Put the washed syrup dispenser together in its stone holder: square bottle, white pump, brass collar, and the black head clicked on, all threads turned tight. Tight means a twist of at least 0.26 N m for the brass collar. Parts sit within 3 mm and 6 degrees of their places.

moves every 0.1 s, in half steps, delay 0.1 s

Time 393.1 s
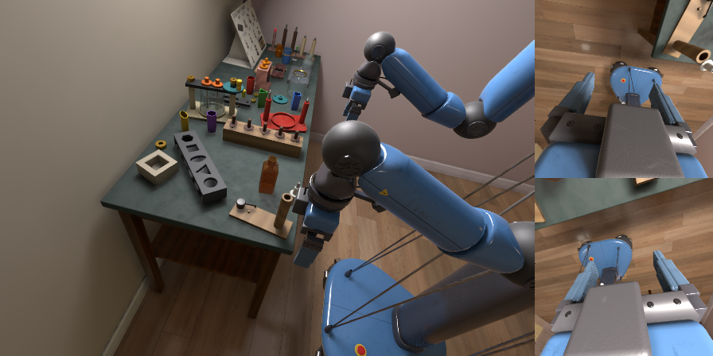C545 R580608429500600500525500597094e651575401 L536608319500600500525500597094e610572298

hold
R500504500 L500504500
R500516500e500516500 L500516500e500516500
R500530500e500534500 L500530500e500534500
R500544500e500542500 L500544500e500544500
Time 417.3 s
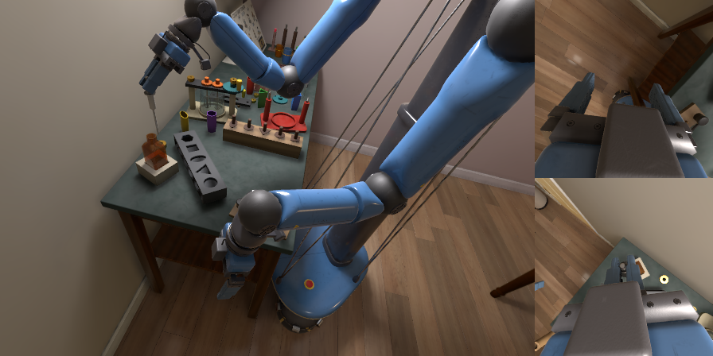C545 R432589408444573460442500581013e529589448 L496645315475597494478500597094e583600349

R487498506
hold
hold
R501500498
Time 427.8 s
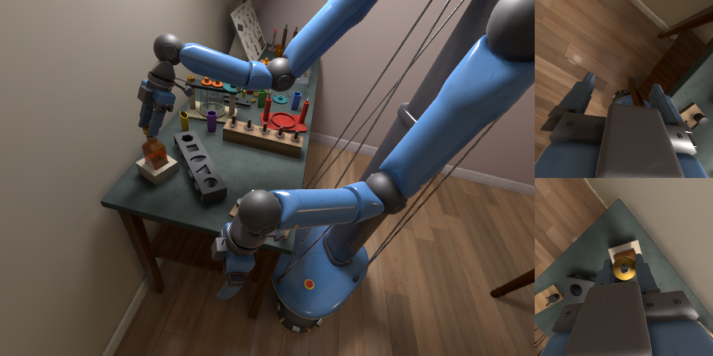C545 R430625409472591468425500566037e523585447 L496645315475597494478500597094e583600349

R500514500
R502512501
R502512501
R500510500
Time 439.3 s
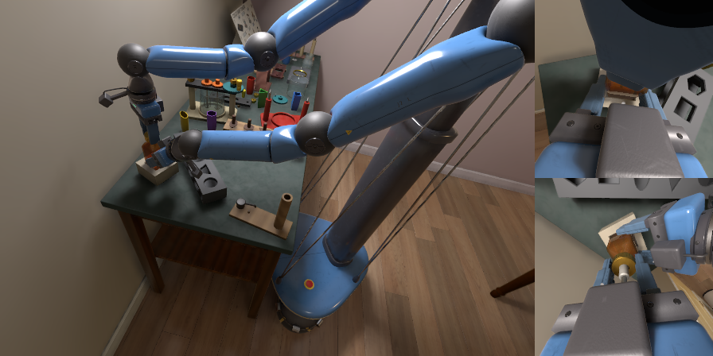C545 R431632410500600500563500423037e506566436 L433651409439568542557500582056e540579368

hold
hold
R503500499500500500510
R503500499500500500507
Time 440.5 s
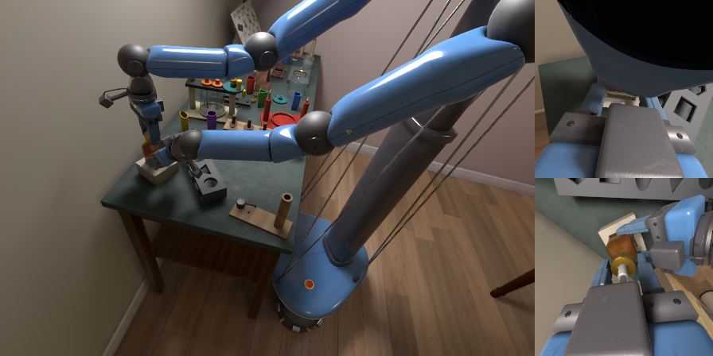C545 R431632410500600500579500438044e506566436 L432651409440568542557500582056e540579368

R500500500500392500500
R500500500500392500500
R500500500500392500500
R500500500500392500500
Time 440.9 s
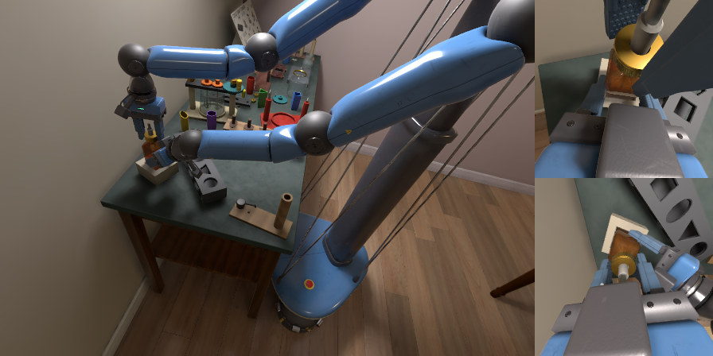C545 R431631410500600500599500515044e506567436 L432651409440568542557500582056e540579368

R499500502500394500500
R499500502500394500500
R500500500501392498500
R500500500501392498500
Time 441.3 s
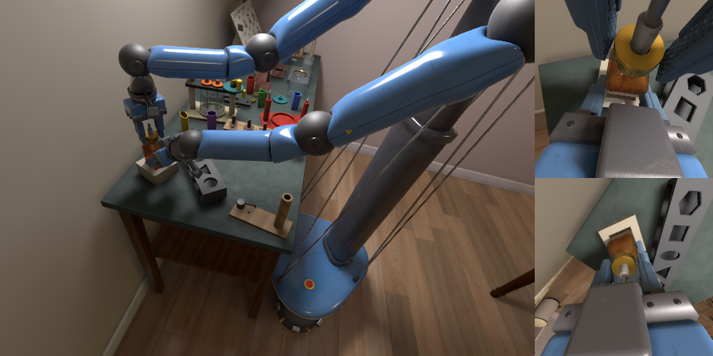C545 R431632410500600500557500582044e506567436 L432651409440568542557500582056e540579368

R500500500500392500500
R500500500500392500500
R500500500500392500500
R500498500500392500500
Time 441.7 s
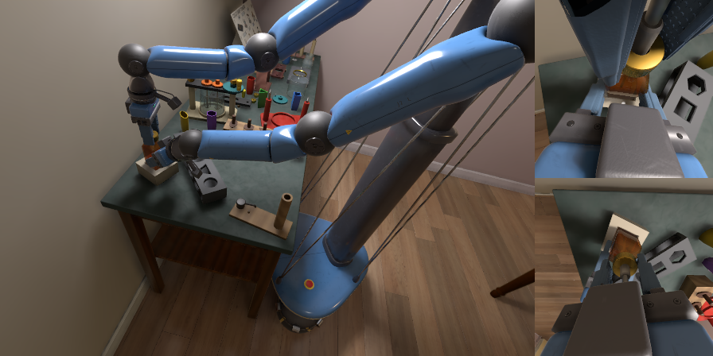C545 R431632410500600500478500598044e506567436 L432651409440568542557500582056e540579368

R500500500500394500500
R500500500500394500500
R500500500500392500500
R499500502500392500500
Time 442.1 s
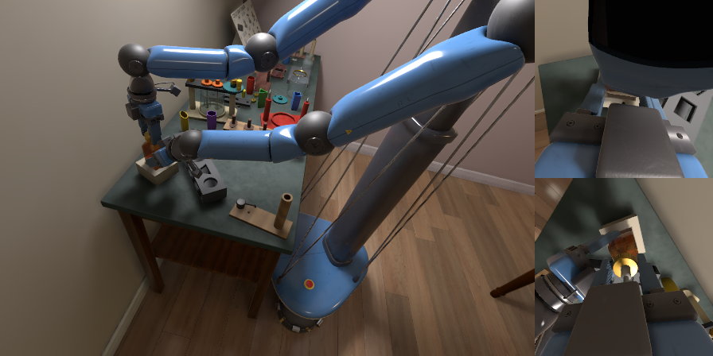C545 R431632410500600500420500559044e506567436 L432651409440568542557500582056e540579368

R499500502500392500500
R500498500500392500500
R500500500500392500500
R500500500500392500500
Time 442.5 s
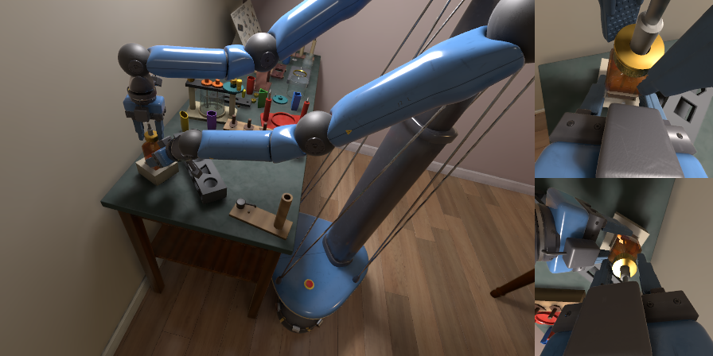C545 R431632410500600500402500481044e506567437 L432651409440568542557500582056e540579368

R500500500500400500491
R500500500500436500500
R500500500500476500500
hold
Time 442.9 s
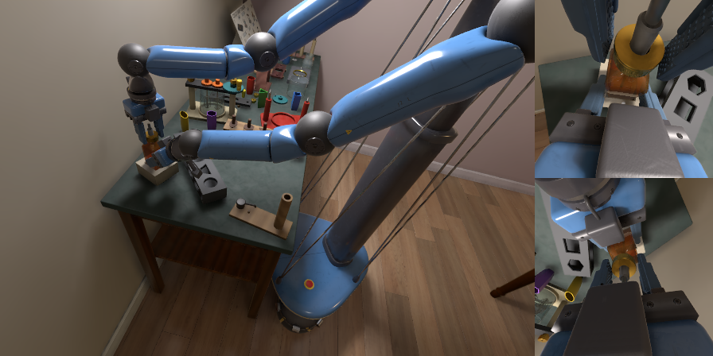C545 R431632410500600500437500423038e506566436 L432651409440568542557500582056e540579368

R500498500499506502491
R500498500499544502500
R500500500500586500500
R500500500500606500500
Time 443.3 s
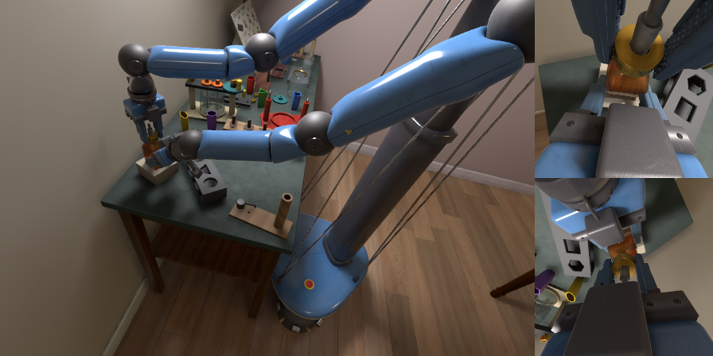C545 R431632410500600500427500432037e506567437 L432651409439568542557500582056e540579368

R500500500500608500500
R500500500500608500500
R500500500500608500500
R502500501500608500500
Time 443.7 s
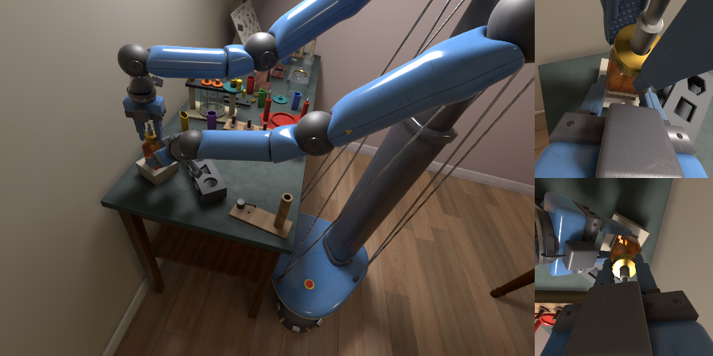C545 R431632410500600500400500506037e506566436 L432651409440568542557500582056e540579368

R502500501500608500500
R502500501500608500500
R503500499500608500500
R503500499500606500500
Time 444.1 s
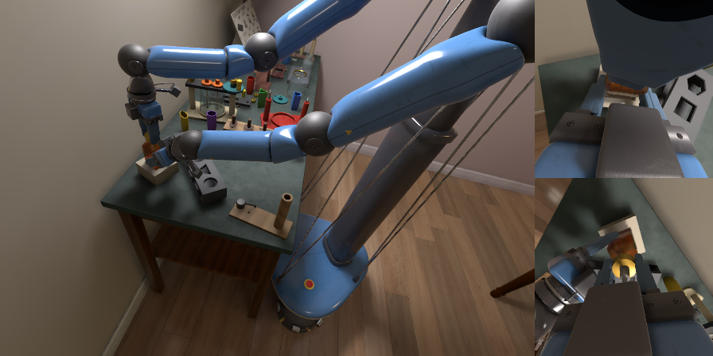C545 R431632410500600500445500583037e506567436 L432651409439568542557500582056e540580368

R503500499500606500500
R503500499498608499500
R503500499498608499500
R503500499498612499500 L499500502
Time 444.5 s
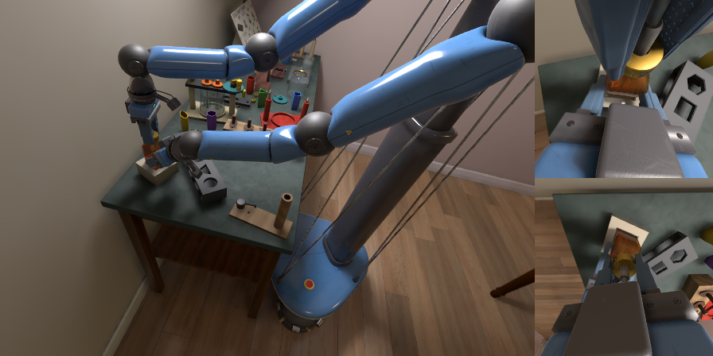C545 R431632410500600500521500598038e506567437 L433651409440568543558500581056e539579368

R501500498498612499500
R501500498500612500500
R501500498500612500500
R500500500500612500500
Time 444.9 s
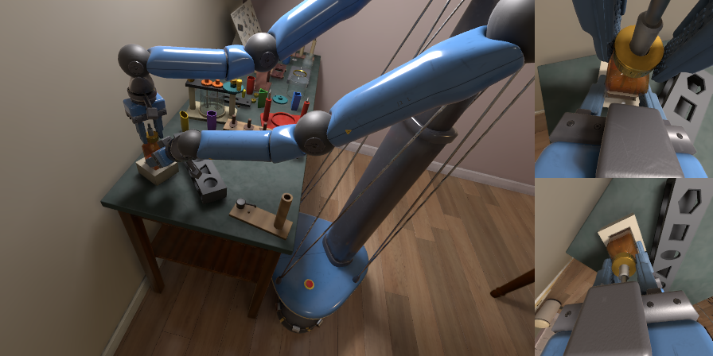C545 R431632410500600501586500551038e506567436 L432651409440568543558500581056e539579368

R499500502500612500500 L500500500500498500500
R499500502500612500500
R500500500500610500500
R500500500500612500500
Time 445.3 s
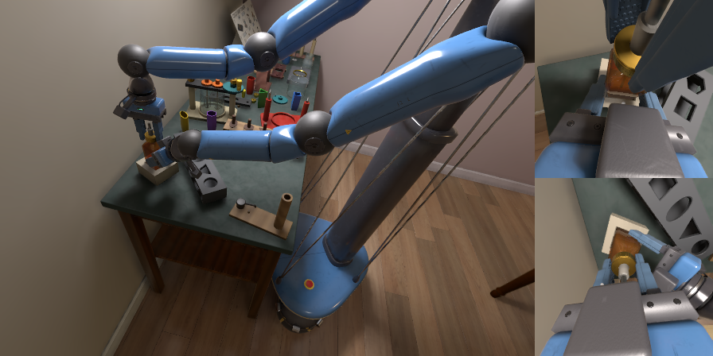C545 R431632410500600500598500482038e506566436 L433651409440568543559500581056e539579368

R502500501500604500500
R502500501500566500500
R503500499500526500500
hold
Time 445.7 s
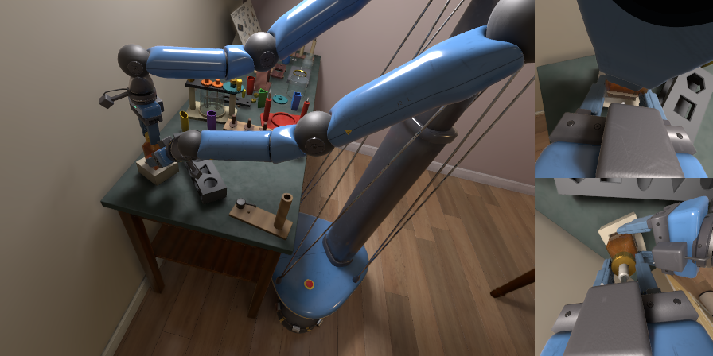C545 R431632410500600500565500424038e506566436 L433651409440568543559500581056e540579368

hold
R503500499500504500512 L498500499500496500520
hold
hold
hold
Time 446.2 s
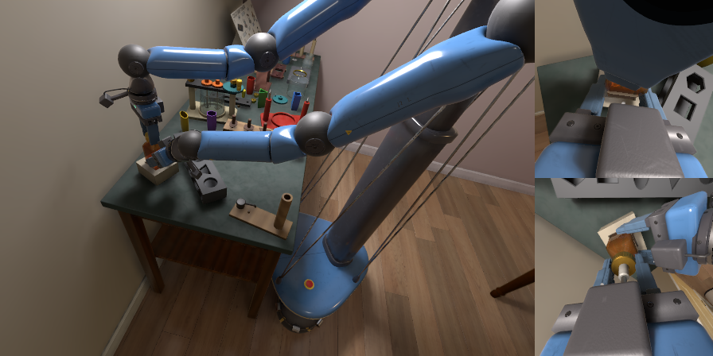C545 R431632410500600500564500423048e506567436 L433651409440568543558500581056e540579368

hold
hold
R500498500500494500500
R500498500500462500500
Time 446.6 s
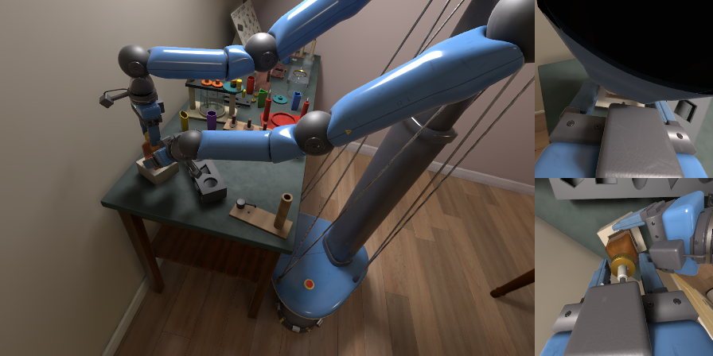C545 R431632410500600500563500423049e506567436 L432651409440568542558500582076e540579368

R500498500500428500500
R500500500500412500500
R500500500500410500500
R502500501500410500500
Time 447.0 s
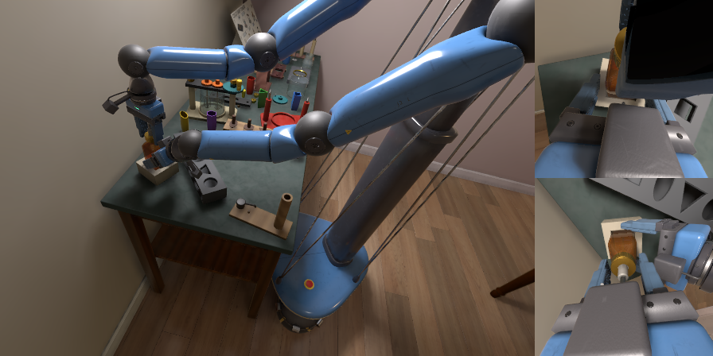C545 R431632410500600500594500466049e506566436 L432651409440568542557500582076e540579368

R502498501500410500500
R500498500500408500500
R500500500500408500500
R500500500500410500500
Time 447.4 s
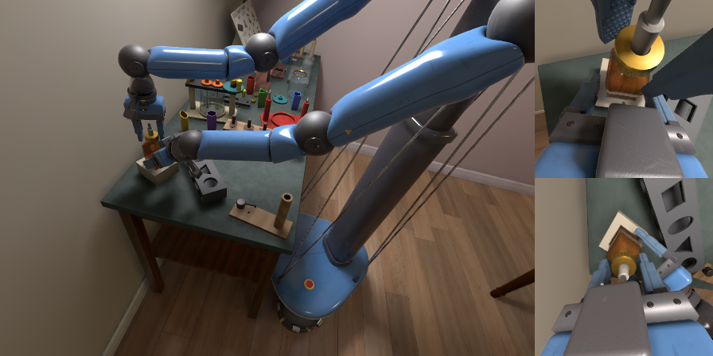C545 R431632410500600500597500526049e506567436 L432651409440568542557500582076e540579368

R500500500500416500500
R500498500500448500500
hold
R502498501500498500500
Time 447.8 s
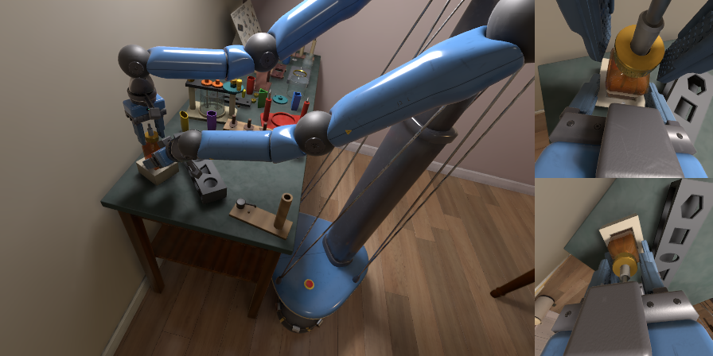C545 R431632410500600500567500574049e506567436 L432651409440568542557500582076e540579368

R502500501
R500498500 L502498501
R500486500 L508496495
R500470500 L520494486
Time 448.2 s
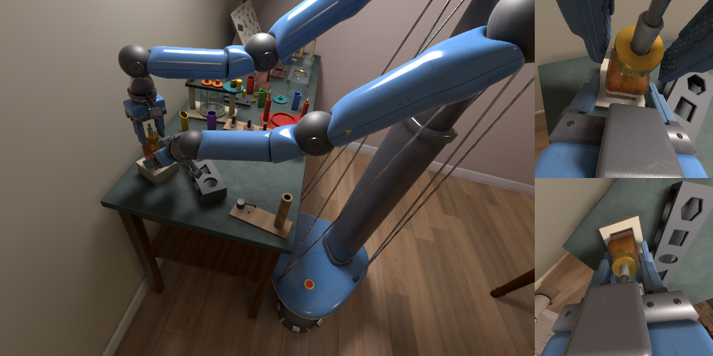C545 R431632410500600500567500574049e506567436 L433651409440568542557500582076e541580368

R502450501 L537490476
R505436498500498500500 L548484465
R528440487500490500500 L544486446504504501500
R554456478500482500500 L532488429506508507500
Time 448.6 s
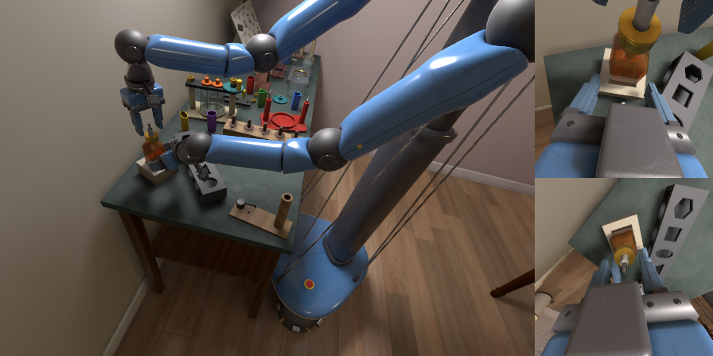C545 R432620410499600500566501575049e508569436 L441648402440568542558500582076e554590362

R576486470501474498500 L515494416509512510500
R589512464501468498500 L499500409511516511500
R592536463501466498500 L491500408510516513500
R589550464501466498500 L490498410510514513500
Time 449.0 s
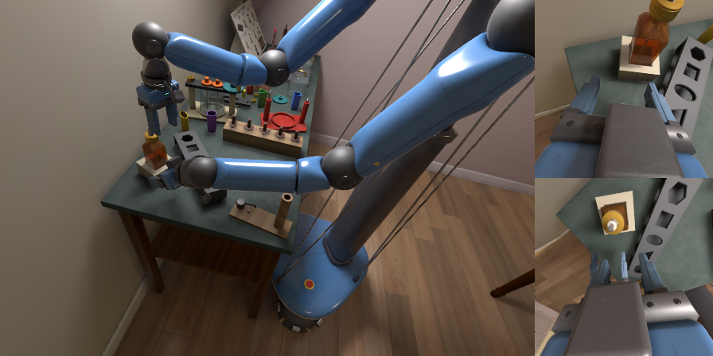C545 R449619402500600500548500587049e521581435 L443647383440560553566499576076e555591353

R586554467500466500500 L494500422509512510500
R586554467500466500500 L495500436507512509500
R584554466501466498500 L496500455504508506500
R584554466501466498500 L497500473503504503500
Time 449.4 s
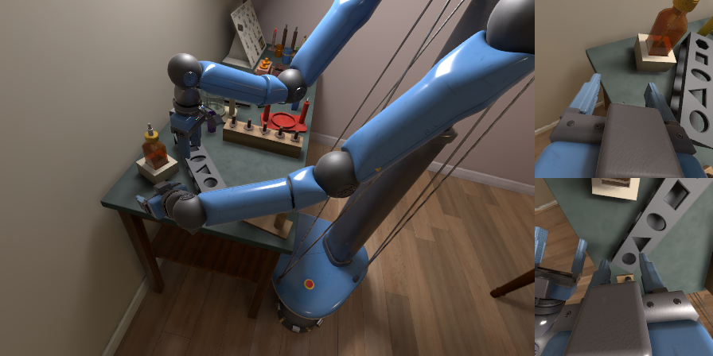C545 R468630395500600500524500597049e536590436 L442647367441552562572499569076e548586345

R583554468500466500500 L500500489
R583554468498466499500 L500500496
R583552468498466499500
R581552467500466500500
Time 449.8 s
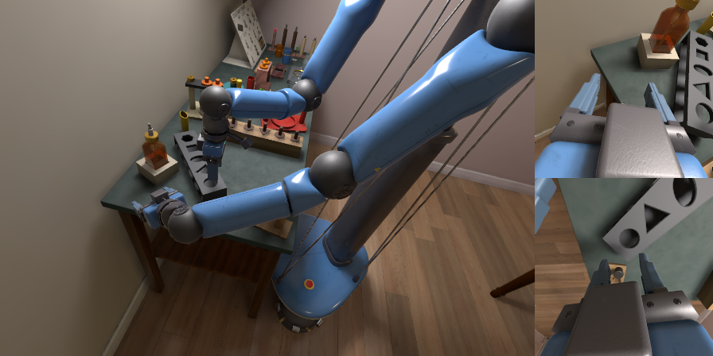C545 R486643387500600500498500600049e548595438 L441647365441550563573499568076e547585344

R571546472500470500500
R558538477500476500500
R541526484498484499500
R527516491499490497500
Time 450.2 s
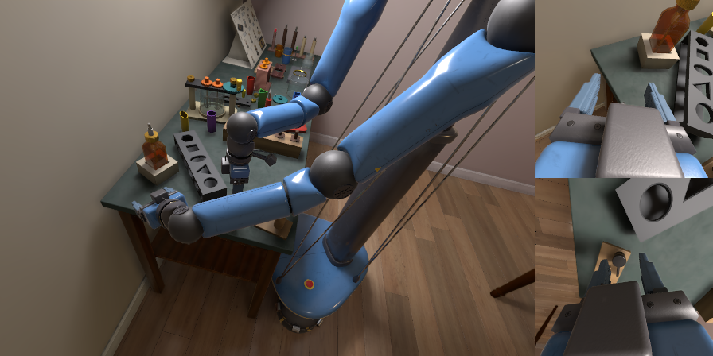C545 R501652382499600501477499597049e555597440 L441647365441551563573499568076e547585344

R513508494
hold
R500498500500500500500
hold
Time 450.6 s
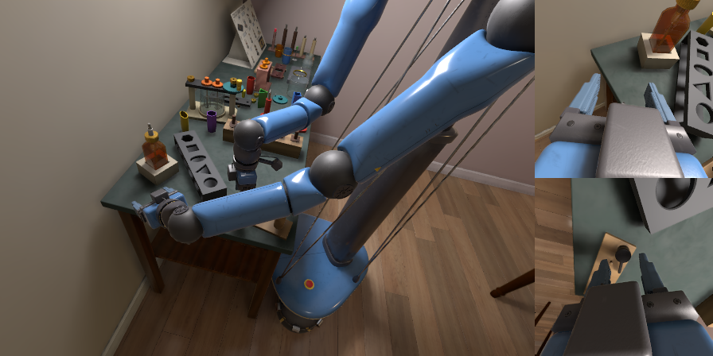C545 R503654381500600500474500597049e556598440 L441647365441551563573500568076e547585344

R500500500
R500508500
R501518498 L500498500
R501528498
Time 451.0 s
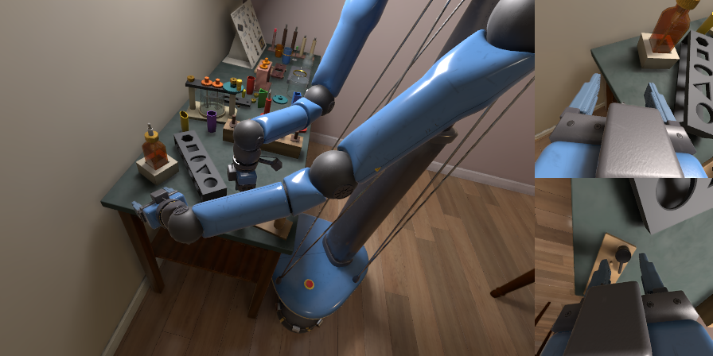C545 R503655381500600500474500597049e556597440 L441647365441551563573499568076e547585344

R501532498
R500528500
R500518500499500502500
R500508500
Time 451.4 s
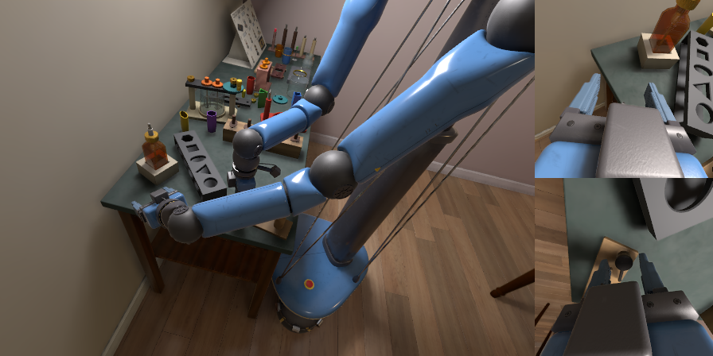C545 R503661380500600500474500597049e556597440 L441647365441551563573499568076e547585344

hold
hold
R500500500500500500460
R500500500500500500460
R500500500500500500460
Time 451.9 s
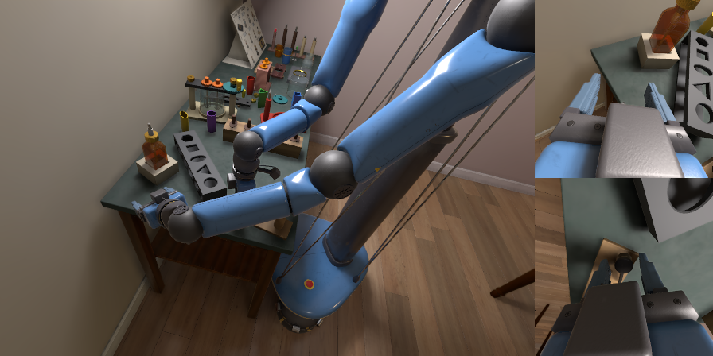C545 R503662380500600500474500597044e556597440 L441647365441551563573499568076e547585344

R500500500500500500460
R500500500500500500470
hold
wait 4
R500486500
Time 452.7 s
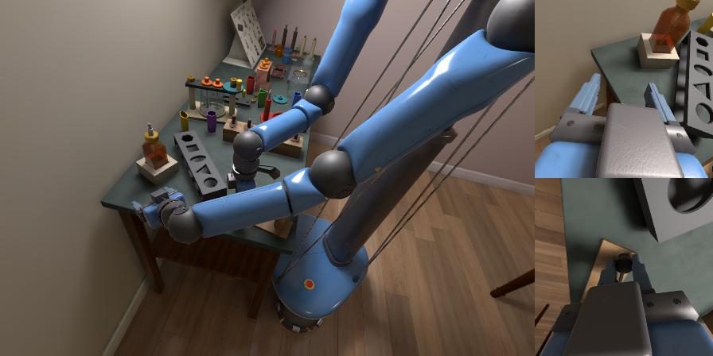C545 R503662380500600500474500597028e556597440 L441647365441551563573499568076e547585344

R497472501
R484458509500502500500
R466450515500506500500
R442444523500512500500
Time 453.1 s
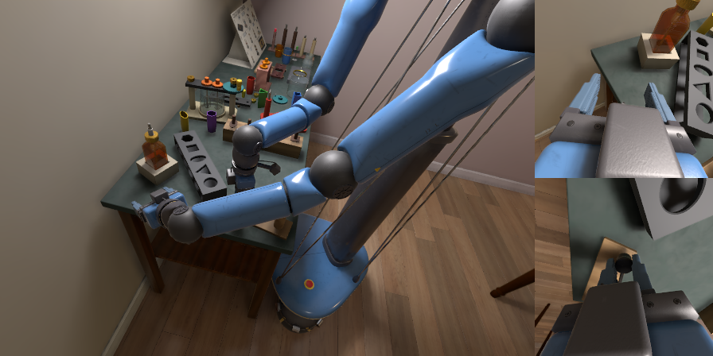C545 R501657381500600500475500597028e556597440 L441647365441551563573499568076e547585344

R424442530500514500500
R418442535501514498500
R416442534503514499500
R417442532502514501500
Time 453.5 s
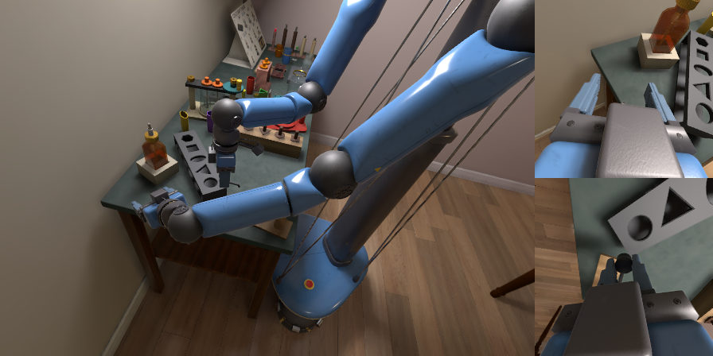C545 R484642388501600500486500599028e544593437 L441647365441551563573499568076e547585344

R419442533499516502500
R418442535500516500500
R418442535502514501500
R419442533502514501500
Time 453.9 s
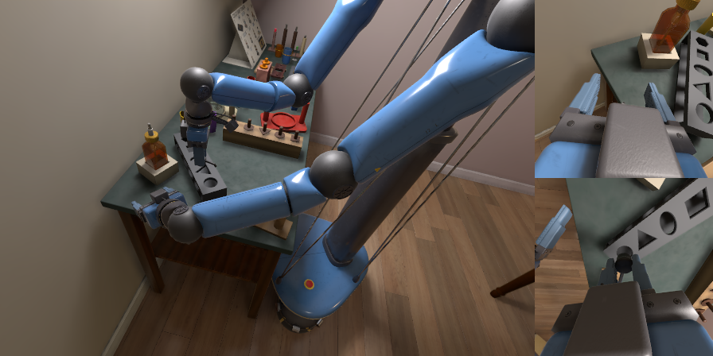C545 R466630396500600500497500600028e531587435 L441647365441551563573500568076e547585344

R419442533500516500500
R417440532500516500500
R419440533500514500500
R419442533499514502500
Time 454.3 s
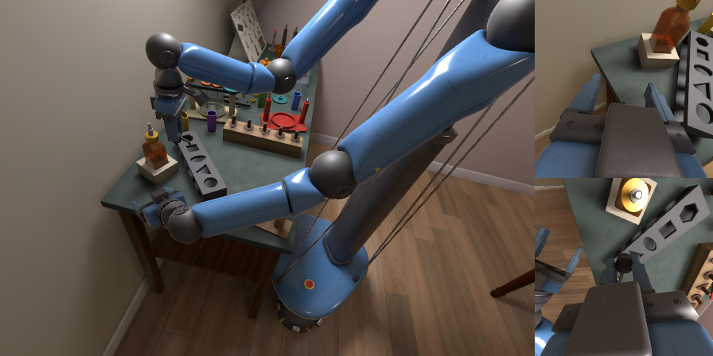C545 R447617403501600500509500600028e516576435 L441647365441551563573499568076e547585344

R423446532499514502500
R440468526502512501500
R461496517502510501500
R480514507499508502500
